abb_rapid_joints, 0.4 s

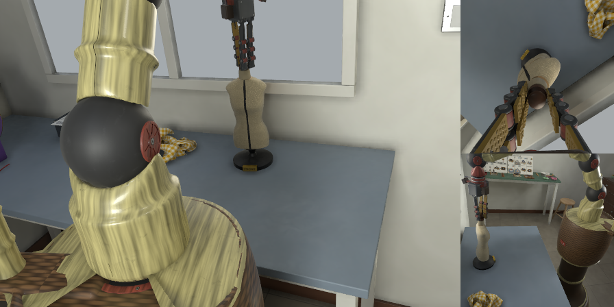R joints 6 34 17 62 0 66 -137, 756 -71 339, 0 0 -100, 76 65 0, 28. Torso joints 304. Base. Camera -430 -268 692, 86 20 -48, 16 -98 -11
MoveAbsJ [5.7,34.4,16.7,62.3,0.2,66.4,-136.6], vmax, fine, tool0;
g_MoveTo 28.2;
Set_torso [304.2];
Set_base [0.0,0.0,0.0];

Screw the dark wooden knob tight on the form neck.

MoveAbsJ [5.6,34.5,16.7,62.2,0.0,66.6,-84.9], vmax, fine, tool0;
g_MoveTo 7.7;
Set_base [-0.1,0.0,0.0];
